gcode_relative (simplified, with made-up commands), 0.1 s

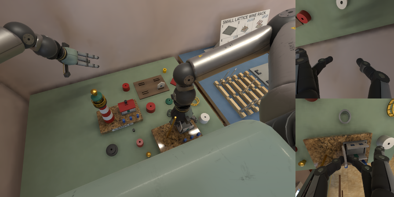R 305 -263 904, -10 -8 -99, 2 -100 8, 0, tips 0 -8 144, 23 84 143, 0 8 146, -23 79 145. L 763 116 1031, 51 -24 -83, 39 92 -2, 61, tips 0 40 145, 23 -98 133, 0 -39 147, -23 -96 135. Base. Head -21 57. Camera 121 -26 1532, 50 -19 -84, -36 -93 0

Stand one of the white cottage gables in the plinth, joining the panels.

T1 G91 G1 X-0.2 Y-0.3 Z-0.7 A-0.4 B0.2 C0.0 S0.0
T2 G91 G1 X0.0 Y0.0 Z0.0 A0.0 B0.0 C0.0 S60.8
